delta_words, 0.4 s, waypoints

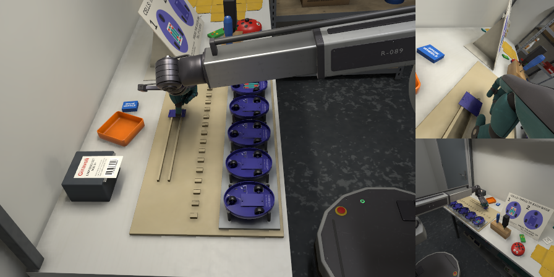R -156 731 908, 0 100 -1, 11 1 99, 21, tips 16 20 105, 16 76 105, 7 36 87, -8 31 79, -18 32 71. Base. Camera 778, -7 69 72, 100 10 0

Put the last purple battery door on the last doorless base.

R left 21 down 21 away 5 tipaway 1 ccw 2 open 1t500500500i500500500m500500500r499500500l500500501 B500500500
